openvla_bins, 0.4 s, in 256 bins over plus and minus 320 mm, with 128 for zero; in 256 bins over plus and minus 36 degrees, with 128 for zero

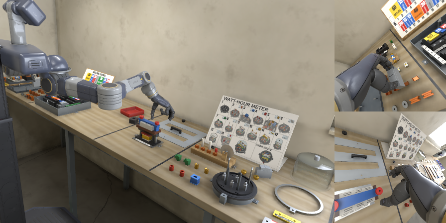R -32 32 1334, -9 94 34, 98 3 18, 80, tips 15 0 125, 24 94 126, 7 94 126, -10 40 66, -22 39 59. L -998 -251 1928, -9 93 34, -63 22 -74, 39, tips 15 -17 124, 24 -71 125, 6 -71 125, -10 -43 56, -22 -42 51. Base. Camera 658, 9 -94 -34

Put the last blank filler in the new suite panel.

174 141 104 126 154 137 213 128 128 128 128 128 128 128 128 128 128 128 128 128 128 128 128 128 128 128 128 128 63 128 128 128 128 128 128 128 128 128 128 128 128 128 128 128 128 128 128
